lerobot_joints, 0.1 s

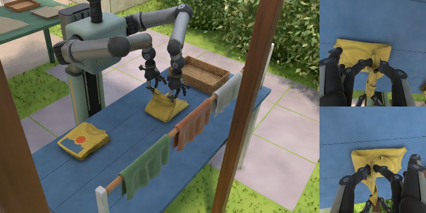R joints 111 -4 -101 112 -68 7 117, 364 113 910, 10 9 -99, -1 100 9, 2, tips 0 -11 145, 23 90 139, 0 8 145, -23 84 142. L joints 114 24 -116 103 -70 19 -102, 511 111 910, -3 0 -100, 1 -100 0, 2, tips 0 13 144, 23 -78 145, 0 -7 144, -23 -78 145. Torso joints 666. Base. Camera 1269 -1040 1908, -47 64 -61, 79 61 3
{"right_j1.pos": 111.1, "right_j2.pos": -4.0, "right_j3.pos": -101.2, "right_j4.pos": 112.4, "right_j5.pos": -68.0, "right_j6.pos": 7.1, "right_j7.pos": 116.9, "right_grip.pos": 1, "right_thumb_x.pos": 0.0, "right_thumb_y.pos": -11.5, "right_thumb_z.pos": 144.7, "right_index_x.pos": 23.0, "right_index_y.pos": 90.4, "right_index_z.pos": 139.1, "right_middle_x.pos": 0.0, "right_middle_y.pos": 7.8, "right_middle_z.pos": 145.4, "right_ring_x.pos": -23.0, "right_ring_y.pos": 83.7, "right_ring_z.pos": 142.2, "left_j1.pos": 113.5, "left_j2.pos": 23.7, "left_j3.pos": -115.9, "left_j4.pos": 102.6, "left_j5.pos": -70.0, "left_j6.pos": 19.2, "left_j7.pos": -102.1, "left_grip.pos": 2, "left_thumb_x.pos": 0.0, "left_thumb_y.pos": 13.1, "left_thumb_z.pos": 144.3, "left_index_x.pos": 23.0, "left_index_y.pos": -77.6, "left_index_z.pos": 145.0, "left_middle_x.pos": 0.0, "left_middle_y.pos": -6.6, "left_middle_z.pos": 144.2, "left_ring_x.pos": -23.0, "left_ring_y.pos": -78.2, "left_ring_z.pos": 145.2, "t1.pos": 666.4, "forward.pos": 0.0, "left.pos": 0.0, "turn_left.pos": 0.0}

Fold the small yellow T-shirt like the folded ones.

{"right_j1.pos": 109.8, "right_j2.pos": -8.2, "right_j3.pos": -102.1, "right_j4.pos": 107.4, "right_j5.pos": -67.5, "right_j6.pos": 6.5, "right_j7.pos": 116.2, "right_grip.pos": 0, "right_thumb_x.pos": 0.0, "right_thumb_y.pos": -8.4, "right_thumb_z.pos": 143.1, "right_index_x.pos": 23.0, "right_index_y.pos": 92.1, "right_index_z.pos": 138.2, "right_middle_x.pos": 0.0, "right_middle_y.pos": 2.8, "right_middle_z.pos": 143.5, "right_ring_x.pos": -23.0, "right_ring_y.pos": 83.8, "right_ring_z.pos": 142.1, "left_j1.pos": 113.7, "left_j2.pos": 26.8, "left_j3.pos": -118.6, "left_j4.pos": 103.7, "left_j5.pos": -68.1, "left_j6.pos": 18.5, "left_j7.pos": -104.7, "left_grip.pos": 0, "left_thumb_x.pos": 0.0, "left_thumb_y.pos": 3.2, "left_thumb_z.pos": 140.2, "left_index_x.pos": 23.0, "left_index_y.pos": -77.2, "left_index_z.pos": 145.4, "left_middle_x.pos": 0.0, "left_middle_y.pos": 3.7, "left_middle_z.pos": 139.9, "left_ring_x.pos": -23.0, "left_ring_y.pos": -78.5, "left_ring_z.pos": 145.2, "t1.pos": 665.5, "forward.pos": 0.0, "left.pos": 0.1, "turn_left.pos": 0.0}
